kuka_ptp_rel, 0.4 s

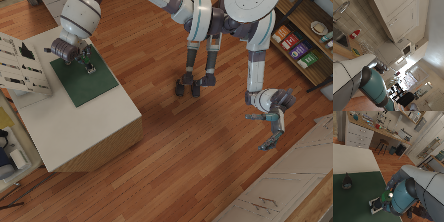R joints 41 123 -39 84 -62 101 -17, 342 -851 142, 1 -2 -100, -99 16 -1, 30, tips 21 32 153, 30 84 155, 5 82 154. L joints 77 15 -10 120 41 -63 84, 791 33 359, 29 -95 -5, -95 -29 -11, 119, tips 21 13 152, 30 -130 154, 6 -130 154. Torso joints 291. Base. Camera 971 -439 1070, -33 9 -94, -3 99 11

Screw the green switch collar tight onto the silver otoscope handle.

R: PTP_REL {A1 -0.78, A2 -3.26, A3 -3.55, A4 -12.65, A5 24.60, A6 2.63, A7 33.28}
R: GRIP(15.0)
